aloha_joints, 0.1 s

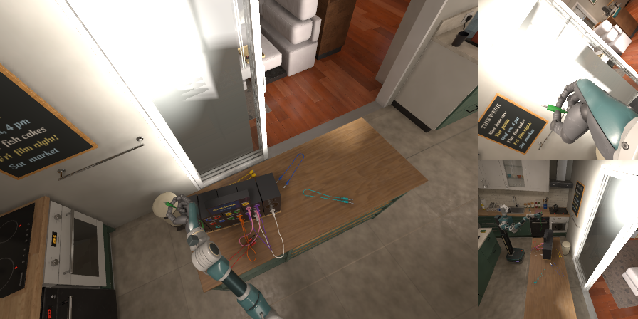R joints 107 33 -66 65 -117 37 -67, 765 -108 1508, 56 83 4, 83 -56 0, 1, tips 18 34 106, 20 56 108, 6 45 63, -10 43 56, -22 42 51. Torso joints 708. Base. Camera 422 -392 2213, 54 0 -84, -22 -97 -14
[1.862, 0.582, -1.152, 1.134, -2.047, 0.643, -1.171, 0.01, 0.018, 0.034, 0.106, 0.020, 0.056, 0.108, 0.006, 0.045, 0.063, -0.010, 0.043, 0.056, -0.022, 0.042, 0.051, 0.708, 0.000, 0.000, 0.000]

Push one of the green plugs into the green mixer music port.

[1.823, 0.609, -1.158, 1.189, -2.084, 0.635, -1.130, 0.00, 0.019, 0.041, 0.103, 0.020, 0.048, 0.104, 0.006, 0.046, 0.063, -0.010, 0.042, 0.056, -0.021, 0.042, 0.051, 0.708, 0.000, 0.000, 0.000]
